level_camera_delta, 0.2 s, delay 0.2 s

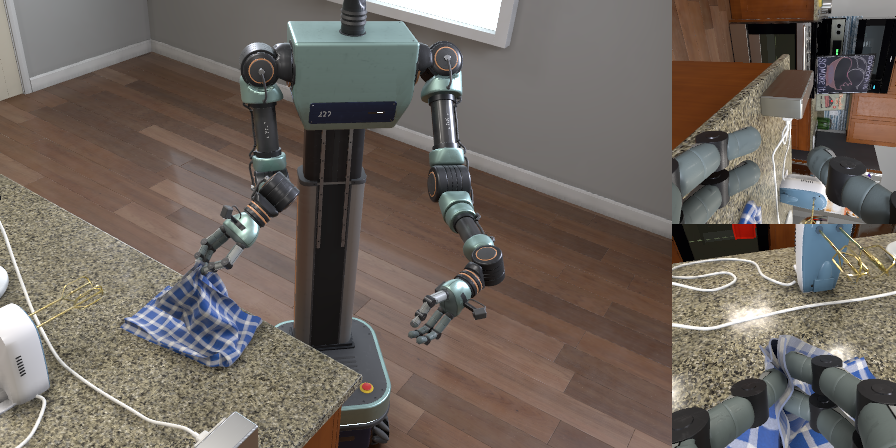R -236 950 1201, -66 53 -53, -65 -4 76, 0, tips 0 -7 146, 12 7 147, -12 5 146. L 226 985 1068, -71 24 -66, -20 -97 -14, 28, tips 0 23 145, 12 -22 146, -12 -22 146. Camera 2061, 3 56 83, 100 -6 0

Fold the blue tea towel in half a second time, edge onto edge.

R506498456498497501500t500511495i500489495m500492496 L500500500t500500500i500499500m500499500
